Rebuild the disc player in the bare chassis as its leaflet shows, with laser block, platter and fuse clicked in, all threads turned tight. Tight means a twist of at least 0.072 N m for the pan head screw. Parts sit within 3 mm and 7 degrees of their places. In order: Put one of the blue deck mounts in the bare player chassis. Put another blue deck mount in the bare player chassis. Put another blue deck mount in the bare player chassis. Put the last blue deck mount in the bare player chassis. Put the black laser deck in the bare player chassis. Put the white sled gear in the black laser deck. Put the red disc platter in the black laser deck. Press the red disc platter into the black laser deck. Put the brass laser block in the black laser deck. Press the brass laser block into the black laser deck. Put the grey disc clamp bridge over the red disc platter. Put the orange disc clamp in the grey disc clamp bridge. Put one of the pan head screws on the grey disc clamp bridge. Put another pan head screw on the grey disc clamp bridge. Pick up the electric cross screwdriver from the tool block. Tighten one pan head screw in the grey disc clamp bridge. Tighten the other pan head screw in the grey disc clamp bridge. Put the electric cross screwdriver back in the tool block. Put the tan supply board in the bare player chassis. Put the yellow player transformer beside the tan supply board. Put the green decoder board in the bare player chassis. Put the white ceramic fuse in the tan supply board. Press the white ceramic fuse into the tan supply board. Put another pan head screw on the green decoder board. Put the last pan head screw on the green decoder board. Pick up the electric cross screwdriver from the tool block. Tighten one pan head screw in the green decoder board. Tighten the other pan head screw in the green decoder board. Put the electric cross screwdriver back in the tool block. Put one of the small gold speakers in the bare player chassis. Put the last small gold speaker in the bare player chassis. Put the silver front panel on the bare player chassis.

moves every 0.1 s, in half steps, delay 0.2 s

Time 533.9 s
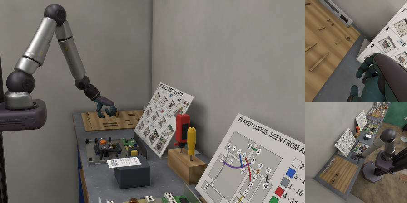C512 R438615689506600502594494534009t518530607i518564608m507543574r490540566l478539559e385485651

R407504636502506501500
R409506637500506500500
R411508638499506502500
R415510637499506502500
R420512636501506503500
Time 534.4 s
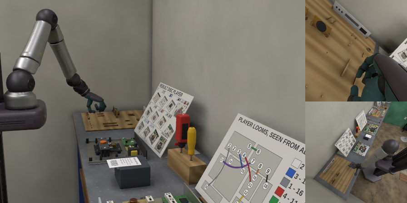C512 R418617720506600502595494530009t518530607i518564608m507543574r490540566l478539559e374491664

R430516625
R443522608
R458528579500502500500
R476534549
R488532524
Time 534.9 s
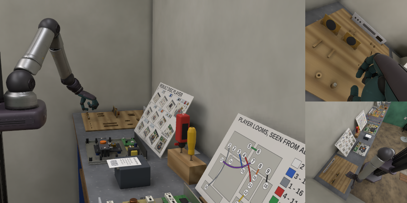C512 R406621743505600501596495528009t518530607i518564608m507543574r490540566l478539559e373502675

hold
R498508499
hold
hold
hold
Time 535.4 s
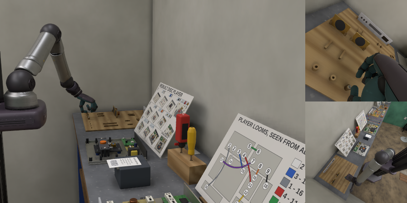C512 R405625745505600501596495527009t518530607i518564608m507543574r490540566l478539559e373506678

hold
hold
hold
R499498496
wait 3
R501512496
R502526494e491518514
R502532494
R499528496
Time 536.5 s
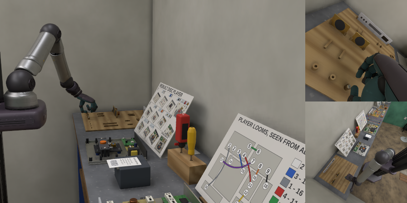C512 R405625745505600501596495528009t518530607i518564608m507543574r490540566l478539559e373507679

R499522496
R499520496
hold
hold
hold
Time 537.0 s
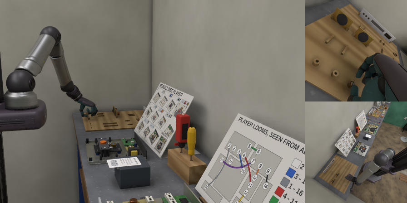C512 R406631744505600501596495527009t518530607i518564608m507543574r490540566l478539559e372510681

hold
Rt500505500i501495500
hold
Ri501495500
Rt500502500i500495500
Rt500497500i500495500
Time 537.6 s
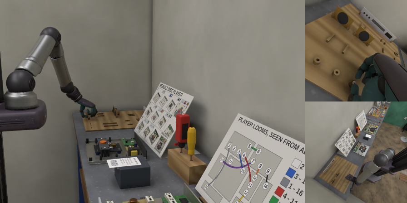C512 R405632744505600501596495528002t518534607i519559608m507543574r490540566l478539559e372510682

Ri500495500
Rt500499499i500499499
Rt500504498i500498498m500500499r500500499
Rt501507497i501496497m500500497r500500497l501501498
Rl501501497
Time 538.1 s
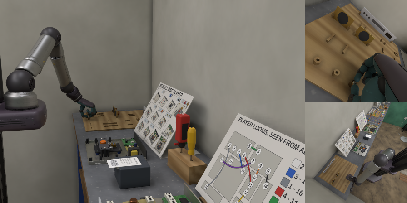C512 R405632744505600501596495528000t517533606i519554607m507543574r490540566l478539559e372510682

Rt500503499i500497499m500500497r500500497
Rt500503499m500500497r500500497l500500498
Rt500504499i501496498m500500497r500500497l500500498
Rt500506498i501494497m500500497r500500497l500500498
hold
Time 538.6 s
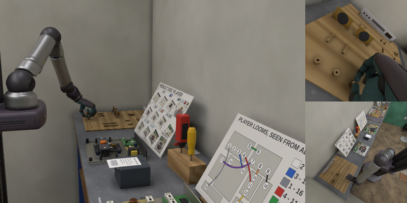C512 R405631744505600501596495528000t518535606i519554607m507543569r490540562l479540556e372510681

Rm500500497r500501497l500501498
hold
R501496498t501506497m500500497l500501498
R501488498m500501498r499501499l500501498
R501478498
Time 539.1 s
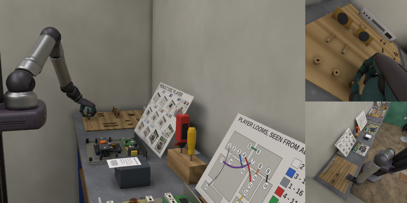C512 R405631744505600501596495528000t517535606i519554608m507543565r491541558l478541553e372510681

R501472498
R502466494502502501500i501494496m500501499r500501499
R507458485500504500500
R520452464500514500500
R542446433500526500500
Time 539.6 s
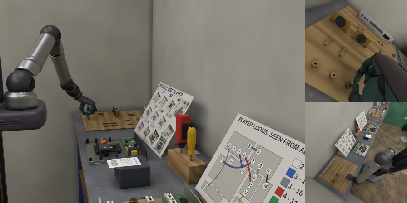C512 R406626744505600502596495527000t518535606i519553608m507545563r490542556l478542551e372506679

R561450404501536503500e515448452
R577456382501542503500
R584466371501544503500
R589474364499544502500
R589480362499546502500
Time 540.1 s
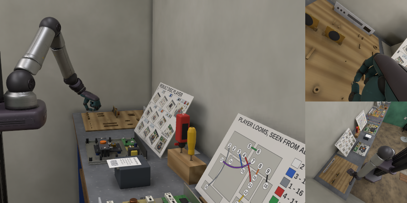C512 R418617726504600501600496504000t518535606i519553608m507545563r490542556l478542551e376496669

R589484362500546500500e528472458
R589488362502546501500e526478462
R589490362502544501500e528482465
R589494362501544503500e534486465
R589496362501546503500
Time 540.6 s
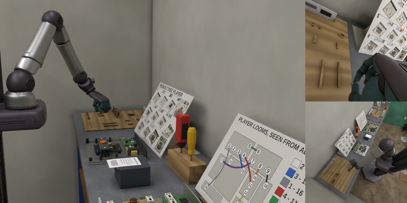C512 R436614698504600501596497473000t518535606i519553608m507545563r490542556l478542551e382490660

R588498360500546500500
R588500360500546500500
R586502359500546500500
R586504359502546501500e551508472
R584506359502546501500e553512472
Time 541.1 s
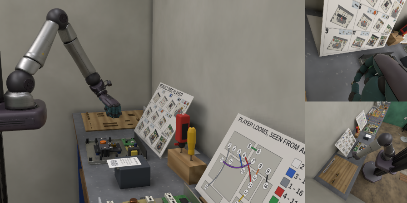C512 R456614668503600501581498441000t518535606i519553608m507545563r490542556l478542551e391489653

R582508360502546501500e557516472
R582512360502548501500e566522470
R580518359503548499500
R572528370503548499500
R561540385503544499500
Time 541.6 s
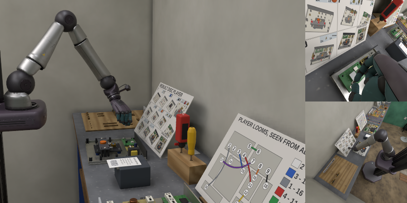C512 R471616643502600502560500420000t518535606i519553608m507545563r490542556l478542551e403492647

R544548413500534500500
R526554445500520500500
R510546474
hold
hold
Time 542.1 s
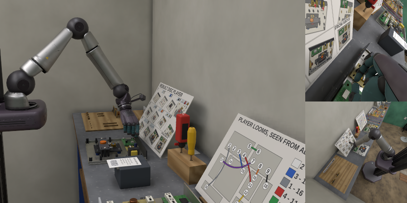C512 R480626626503600502541500409000t518535606i519553608m507545563r490542556l478542551e415501644

R499502497
hold
hold
R498500499496500499500e498506514
R496502501494500498500e498510520
R496506501e500512521
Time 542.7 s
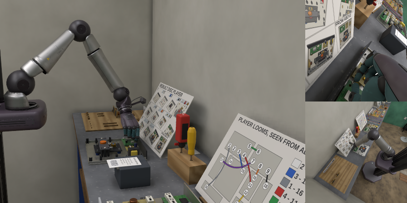C512 R480627626503600501541500409000t518535606i519553608m507545563r490542556l478542551e416502645

R497510501e502512513
Re505510506
hold
hold
hold
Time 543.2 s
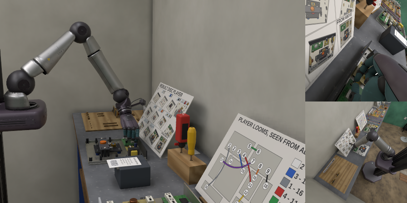C512 R480629626504600499541498409000t518535606i519553608m507545563r490542556l478542551e416504647

R499502497501500503500
R499506497
R499510497501500504500
R499510497
R499508497
Rt499506498i501493496r500501499
hold
